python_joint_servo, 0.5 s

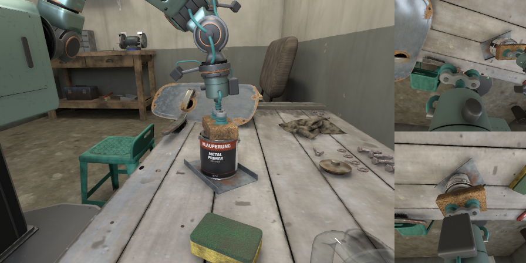R joints 117 -18 51 66 51 -37 -16, 575 94 133, 9 3 -100, 28 -96 0, 40. L joints 157 4 -4 103 4 -54 -9, 522 302 292, 0 0 -100, -1 -100 0, 40. Torso joints 368. Camera 605 -426 286, -15 93 -32, 99 15 -3
right.servo_j([2.046, -0.306, 0.882, 1.158, 0.899, -0.642, -0.285])
right.gripper.move(0.040)
left.servo_j([2.747, 0.069, -0.076, 1.804, 0.066, -0.934, -0.158])
left.gripper.move(0.040)
torso.move(0.368)

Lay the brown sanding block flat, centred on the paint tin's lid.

right.servo_j([2.190, -0.257, 0.941, 1.239, 0.940, -0.720, -0.277])
